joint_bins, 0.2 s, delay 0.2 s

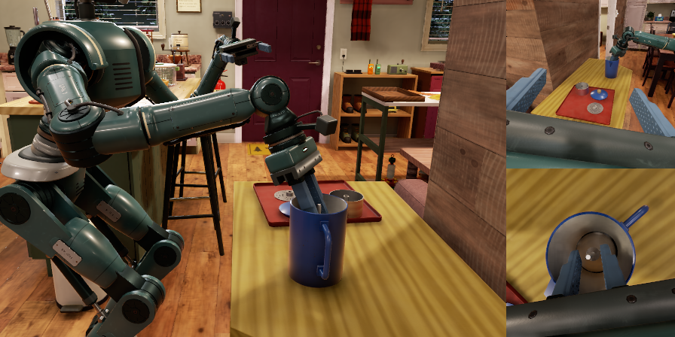R joints 57 58 -45 80 -126 81 38, 582 -472 114, 41 -18 -89, -42 -91 0, 26. L joints 28 29 14 122 -83 78 -37, 435 184 340, 42 -90 -7, -89 -40 -24, 110. Torso joints 255. Base. Camera 502 -1143 399, -4 95 -30, 100 4 1

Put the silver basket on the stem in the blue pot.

134 129 129 129 132 134 121 61 128 128 128 128 128 128 128 255 128 128 128 128
